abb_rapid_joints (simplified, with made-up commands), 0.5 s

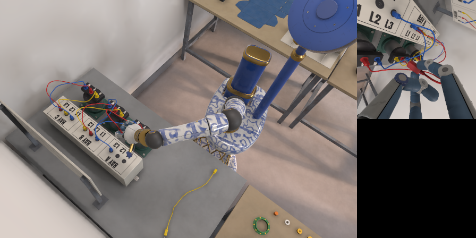R joints -7 42 -60 77 -10 54 67, 478 -436 332, -15 -75 -64, -11 -63 77, 19, tips 0 28 100, 12 2 145, -12 3 144. Torso joints 512. Base. Camera 919 -49 1488, -47 -13 -87, -41 91 8
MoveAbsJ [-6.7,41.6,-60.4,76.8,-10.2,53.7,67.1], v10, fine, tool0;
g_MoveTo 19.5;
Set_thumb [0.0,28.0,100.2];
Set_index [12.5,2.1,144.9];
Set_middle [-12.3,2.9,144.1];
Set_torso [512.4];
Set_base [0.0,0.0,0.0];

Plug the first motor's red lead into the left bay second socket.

MoveAbsJ [-10.7,57.8,-61.9,82.5,-12.0,35.5,79.8], v300, fine, tool0;
g_MoveTo 4.5;
Set_thumb [0.0,27.9,100.2];
Set_index [-1.6,0.9,138.8];
Set_middle [0.6,1.5,138.1];
Set_base [0.0,0.1,0.0];
